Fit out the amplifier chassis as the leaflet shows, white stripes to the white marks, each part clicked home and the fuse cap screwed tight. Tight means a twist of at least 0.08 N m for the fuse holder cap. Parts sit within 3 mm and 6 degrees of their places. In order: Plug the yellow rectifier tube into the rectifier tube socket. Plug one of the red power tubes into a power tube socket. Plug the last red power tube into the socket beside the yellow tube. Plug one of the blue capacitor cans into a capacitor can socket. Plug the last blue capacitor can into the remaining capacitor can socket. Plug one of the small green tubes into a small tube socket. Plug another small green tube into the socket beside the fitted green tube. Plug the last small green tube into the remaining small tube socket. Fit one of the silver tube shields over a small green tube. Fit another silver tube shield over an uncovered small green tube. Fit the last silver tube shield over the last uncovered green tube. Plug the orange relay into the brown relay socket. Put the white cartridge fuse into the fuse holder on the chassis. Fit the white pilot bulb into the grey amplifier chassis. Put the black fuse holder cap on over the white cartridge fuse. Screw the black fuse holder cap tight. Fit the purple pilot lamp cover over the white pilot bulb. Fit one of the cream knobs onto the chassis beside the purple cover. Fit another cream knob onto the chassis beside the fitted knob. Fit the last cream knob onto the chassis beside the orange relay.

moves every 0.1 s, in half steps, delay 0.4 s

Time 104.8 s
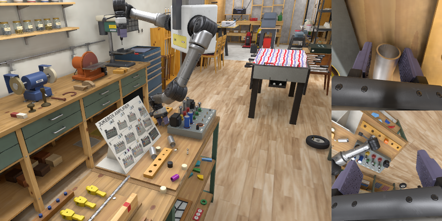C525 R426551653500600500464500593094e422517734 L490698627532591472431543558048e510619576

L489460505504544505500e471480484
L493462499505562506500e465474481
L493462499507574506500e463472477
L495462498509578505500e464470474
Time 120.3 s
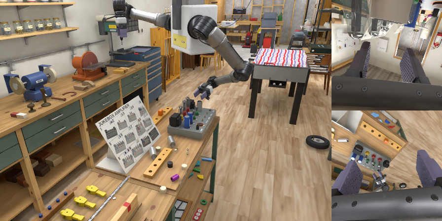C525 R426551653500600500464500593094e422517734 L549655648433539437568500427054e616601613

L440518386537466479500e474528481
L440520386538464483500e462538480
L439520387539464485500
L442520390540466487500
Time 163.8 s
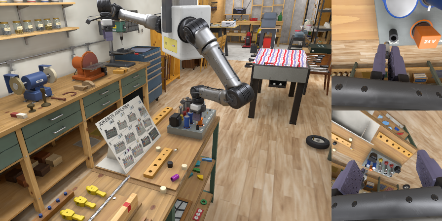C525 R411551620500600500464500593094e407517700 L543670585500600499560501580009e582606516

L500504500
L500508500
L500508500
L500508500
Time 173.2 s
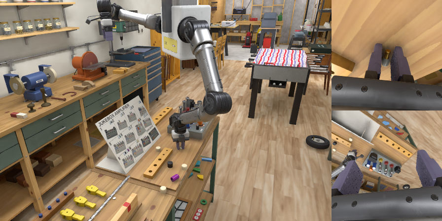C525 R411551620500600500464500593094e407517700 L515702557500600500599500516019e554609502

L504496474
hold
hold
hold
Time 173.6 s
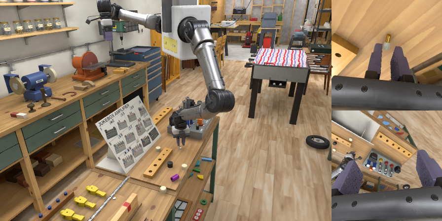C525 R411551619500600500464500593094e407517700 L516693552500600500599500516025e556603496

L500500500
hold
hold
L500518500
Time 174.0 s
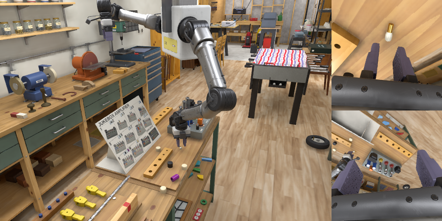C525 R411551620500600500464500593094e407517700 L516693550500600500599500516027e556602495

L502536499
L503546501
L502542499
L500528500
hold
L500504500500500500473
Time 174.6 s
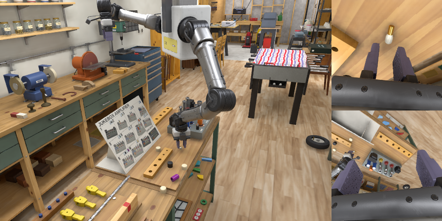C525 R411551620500600500464500593094e407517700 L516697550500600500599500516027e556603496

hold
hold
hold
hold
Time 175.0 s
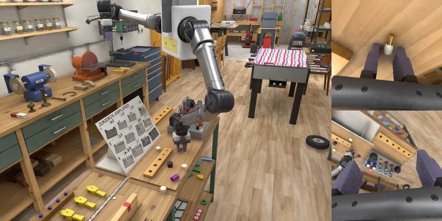C525 R411551620500600500464500593094e407517700 L516702550500600500599500516027e555605499

hold
hold
hold
L501486502497504499500
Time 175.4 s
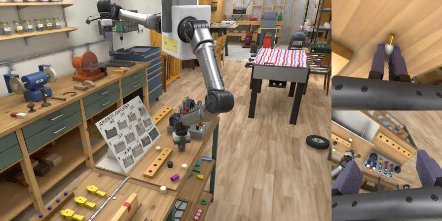C525 R411551619500600500464500593094e407517700 L516702550500600500599500516011e555605499

L503466501493510499500
L509434505482526499500
L520412515473544499500
L541402538466558502500
L562408560461562507500e513518525
L581426578459566512500
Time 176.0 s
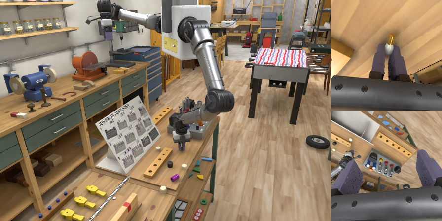C525 R411551620500600500464500593094e407517700 L516699550500600498599500513011e555605498

L588448588461566515500
L592464597463566519500
L591472604465568525500e542546593
L582478610469568529500e567530599
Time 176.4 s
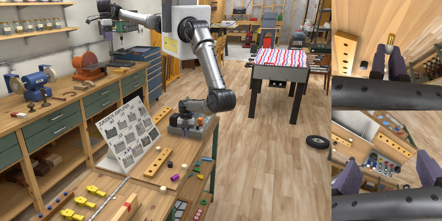C525 R411551619500600500464500593094e407517700 L526678559491596474596501470011e558606501

L578478614475566531500e591510599
L571476624478566534500e597494599
L563476630482566537500e575494593
L553476636487568539500
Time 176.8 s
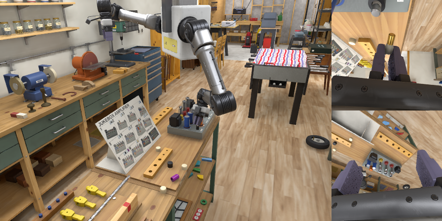C525 R411551620500600500464500593094e407517700 L542672576465585461575500434011e564614514

L545478640491568539500
L537478646497568541500
L534482649503568540500
L532492648507568539500
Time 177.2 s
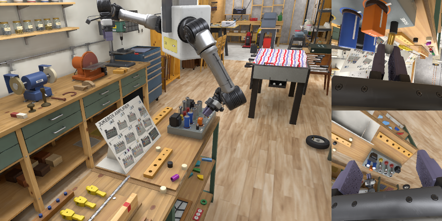C525 R411551620500600500464500593094e407517700 L557667601431567473536500407011e582614535

L532508644511568539500
L528534626514562535500
L522558598515556528500e471506581
L512560556513542518500e483500556
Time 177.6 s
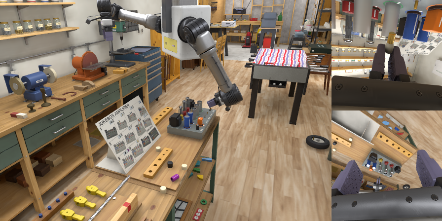C525 R411551620500600500464500593094e407517700 L567662634409539515483500401011e580619557

L508548523509528509500e486500533
L502528504504514505500e489502514
L498512501501506502500
hold
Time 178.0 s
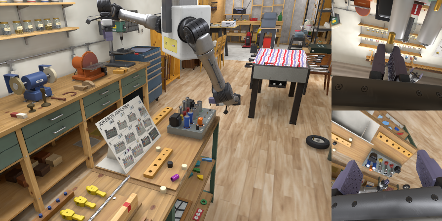C525 R411551620500600500464500593094e407517700 L572667657415516551448499414011e575621571

hold
hold
hold
L499504498
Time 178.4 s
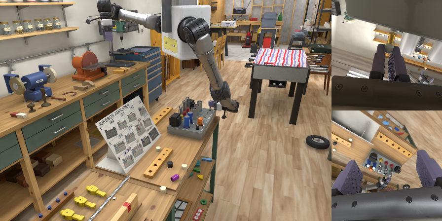C525 R411551620500600500464500593094e407517700 L573673660422509562437500422011e573621576

L499508498
L500510500
L501508502
L500508500
L498508501
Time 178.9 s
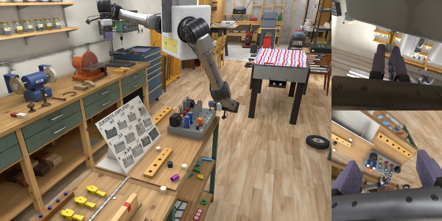C525 R411551620500600500464500593094e407517700 L573674659422510562437500422011e573621576

hold
hold
hold
L500508500
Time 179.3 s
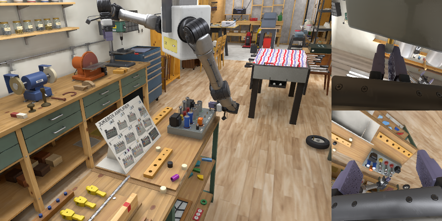C525 R411551620500600500464500593094e407517700 L573676659422509562437500422011e573620578

L500514500
L500516500
L498516501
L498518501
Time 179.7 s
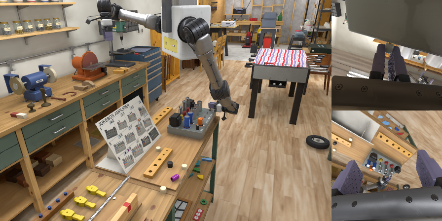C525 R411551620500600500464500593094e407517700 L573676659422510562437500422011e573620579

hold
L497518499
hold
L498512501
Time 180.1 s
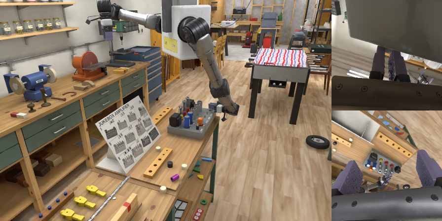C525 R411551619500600500464500593094e407517700 L573678659422508562438500422011e573619582

L498506501
hold
hold
hold
hold
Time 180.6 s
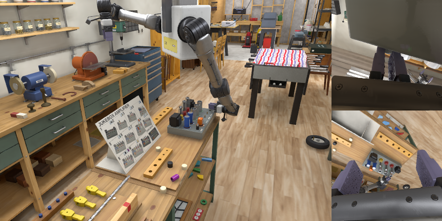C525 R411551619500600500464500593094e407517700 L573678659422507562438500422011e574619583

L500502500
L500500500
L500498500
hold
hold
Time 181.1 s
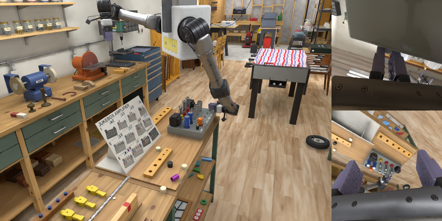C525 R411551620500600500464500593094e407517700 L573678659422509562438500422011e573619582

L500498500500500500514
hold
hold
hold
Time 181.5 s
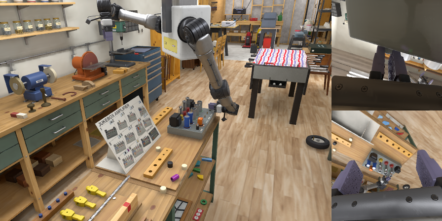C525 R411551620500600500464500593094e407517700 L573678659422510562437500422011e573620580

hold
hold
L500498500500500500519
L500484500
L499466498499496498500
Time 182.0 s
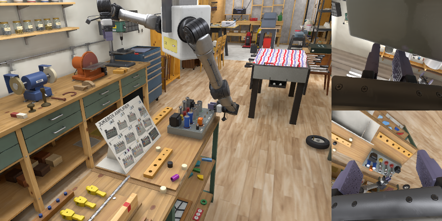C525 R411551620500600500464500593094e407517700 L573677659422510562437500422025e573620580

L494444487494482492500
L485426472489464485500
L470420439488448479500
L453428405488438474500
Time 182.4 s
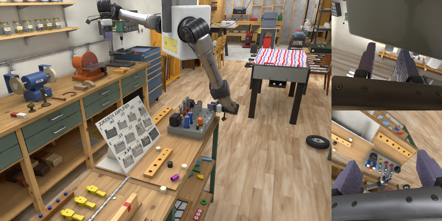C525 R411551620500600500464500593094e407517700 L573676660422509562437500422043e573620579

L439452379490434469500
L436476369493434470500e529480428
L435496365498432470500e519484435
L436506364501432469500e515484441
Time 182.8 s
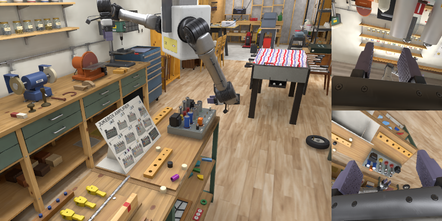C525 R411551620500600500464500593094e407517700 L570662654412521543456500410044e580619566

L438514363505432467500e511482442
L441516364508432470500e508484444
L442518366511432471500e502486446
L443518368514432472500
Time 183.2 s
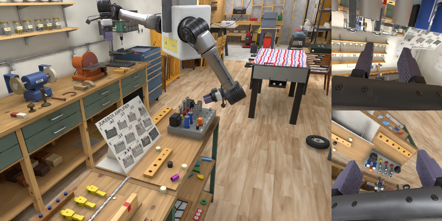C525 R411551620500600500464500593094e407517700 L557656628409542499501500400044e586615550

L443518370519432474500
L444518372521432478500
L445518373524434480500
L442518377527434481500
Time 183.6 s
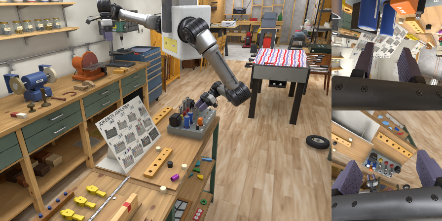C525 R411551620500600500464500593094e407517700 L543659597434564461551500414044e588611535

L441516380528434485500
L441516380528434489500
L442516381530434493500
L441516384531434497500
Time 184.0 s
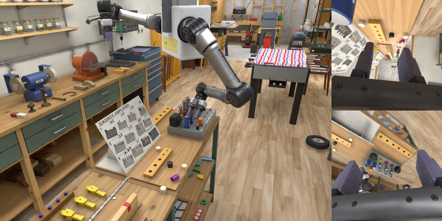C525 R411551620500600500464500593094e407517700 L533663574464578449582500443044e586608527

L437522386533436500500
L438530387532436503500
L440542391532434508500
L441554399531434510500
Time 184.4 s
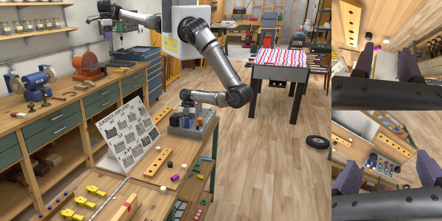C525 R411551620500600500464500593094e407517700 L521666549494590457599500486044e582605515

L452572418526440514500
L465580441522448514500
L482570471517462512500
L491548489509476509500
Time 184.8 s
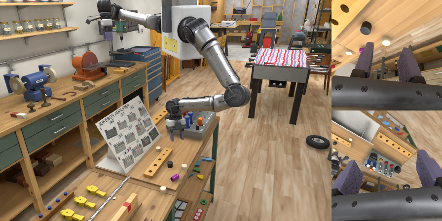C525 R411551620500600500464500593094e407517700 L506674523507598483592500539044e575602505

L498524501504488505500
L501508502
hold
hold
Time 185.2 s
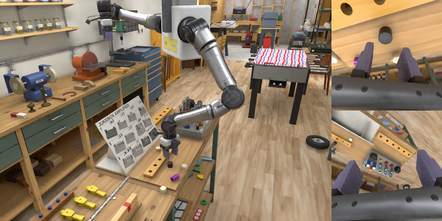C525 R411551620500600500464500593094e407517700 L500687512502600498576500565044e573606508

L501518502
L501538502
L499546503
L498542501
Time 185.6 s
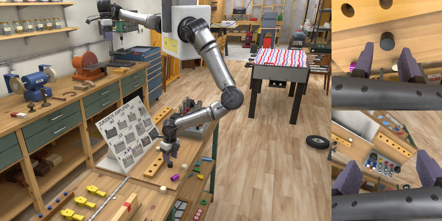C525 R411551620500600500464500593094e407517700 L499690512500600500572500570044e572607510

L500526500
hold
hold
L498498501500500500460
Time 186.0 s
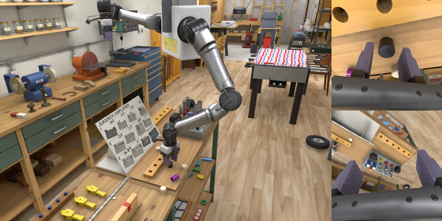C525 R411551620500600500464500593094e407517700 L500696512500600500572500569044e570610512

L498500501500500500460
L500500500500500500460
hold
hold
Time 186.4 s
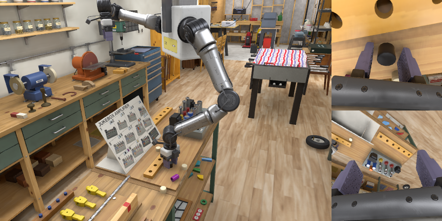C525 R411551620500600500464500593094e407517700 L500700512500600500572500569044e569611513

L500500500500500500464
hold
hold
hold
